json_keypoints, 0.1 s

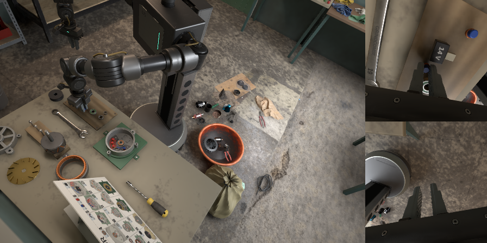R 418 -323 122, 0 0 -100, 60 -80 0, 18. L 531 41 31, 0 -1 -100, -88 -48 0, 11. Base. Camera 646 783 973, -45 -37 -81, -80 58 18
{"right": {"points": [417.7, -322.5, 241.7, 406.6, -307.5, 121.7, 428.9, -337.7, 121.8]}, "left": {"points": [530.4, 41.4, 151.3, 517.2, 33.4, 31.3, 544.2, 47.9, 31.3]}, "base": [0.0, 0.0, 0.000]}

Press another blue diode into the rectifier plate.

{"right": {"points": [417.8, -322.4, 241.7, 406.6, -307.5, 121.7, 429.0, -337.6, 121.7]}, "left": {"points": [530.4, 40.8, 151.2, 522.0, 35.3, 31.2, 539.6, 44.8, 31.2]}, "base": [0.0, 0.0, -0.001]}
